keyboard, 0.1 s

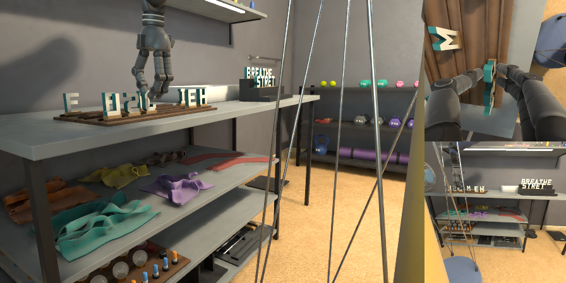R -176 26 838, -10 99 8, 80 12 -59, 24, tips 0 -37 177, 15 10 178, -15 11 178. Base. Camera 906, 0 21 98, 100 2 0

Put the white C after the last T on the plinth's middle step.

> x10
